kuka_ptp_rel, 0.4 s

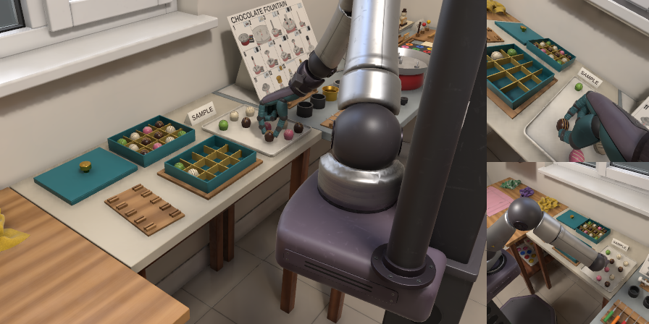R joints 70 51 14 91 44 41 -96, 414 -359 800, -1 21 -98, 100 6 0, 9, tips 15 29 125, 15 64 126, 7 44 67, -10 41 60, -21 40 54. Torso joints 631. Camera -114 718 1430, 42 -74 -52, -86 -50 2

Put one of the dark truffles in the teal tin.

PTP_REL {A1 -1.51, A2 -6.79, A3 1.34, A4 5.25, A5 -1.24, A6 1.77, A7 1.22}
GRIP(0.0)
